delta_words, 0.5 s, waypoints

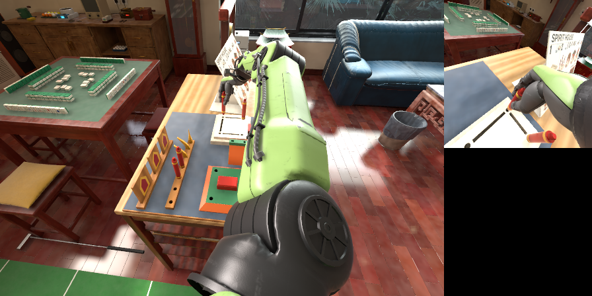R 4 470 752, -21 97 -11, -35 3 94, 11, tips 15 33 125, 24 58 126, 6 60 125, -10 41 60. Base. Head -62 46. Camera 607, -1 72 70, 100 1 0

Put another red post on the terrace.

R down 6 cw 1 close 11t501507498i499495498m500498499r500500500 B500500500
